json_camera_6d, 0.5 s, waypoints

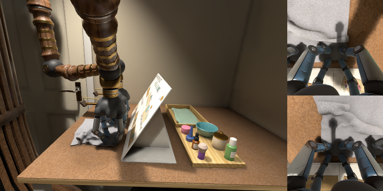R -137 174 587, -4 96 26, 70 -16 69, 44, tips 0 -31 179, 31 0 179, 0 32 179, -32 0 179. L -141 132 739, -4 96 27, -71 -21 67, 44, tips 0 32 179, 32 0 179, 0 -32 179, -32 0 178. Base. Camera 349, 4 -96 -27
{"right": {"position": [-0.137, 0.174, 0.587], "rotation": [-0.709, -0.213, 0.672, 0.704, -0.161, 0.691], "gripper": 0.044, "thumb": [0.000, -0.031, 0.179], "index": [0.031, 0.000, 0.179], "middle": [0.000, 0.032, 0.179], "ring": [-0.032, 0.000, 0.179]}, "left": {"position": [-0.141, 0.132, 0.739], "rotation": [-0.702, 0.166, -0.692, -0.711, -0.214, 0.670], "gripper": 0.044, "thumb": [0.000, 0.032, 0.179], "index": [0.032, 0.000, 0.179], "middle": [0.000, -0.032, 0.179], "ring": [-0.032, 0.000, 0.178]}, "base": [0.000, 0.000, 0.000]}

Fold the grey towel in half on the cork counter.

{"right": {"position": [-0.137, 0.175, 0.587], "rotation": [-0.709, -0.214, 0.672, 0.704, -0.163, 0.691], "gripper": 0.031, "thumb": [0.000, -0.024, 0.179], "index": [0.025, 0.000, 0.179], "middle": [0.000, 0.026, 0.179], "ring": [-0.026, 0.000, 0.179]}, "left": {"position": [-0.142, 0.133, 0.740], "rotation": [-0.702, 0.167, -0.692, -0.711, -0.214, 0.670], "gripper": 0.033, "thumb": [0.000, 0.026, 0.179], "index": [0.027, 0.000, 0.179], "middle": [0.000, -0.026, 0.179], "ring": [-0.028, 0.000, 0.178]}, "base": [0.000, 0.000, 0.000]}
